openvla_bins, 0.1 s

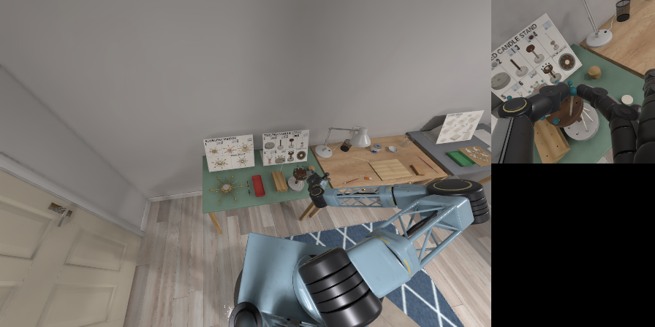R 473 69 1133, 26 -43 87, 80 60 5, 8, tips 0 -17 175, 30 105 172, 0 14 177, -30 102 174. Base. Camera 2011, 0 -61 -79

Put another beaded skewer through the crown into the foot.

124 132 139 127 128 127 0 128 128 128 128 128 128 128 128 128 128 128 128 128 128 128
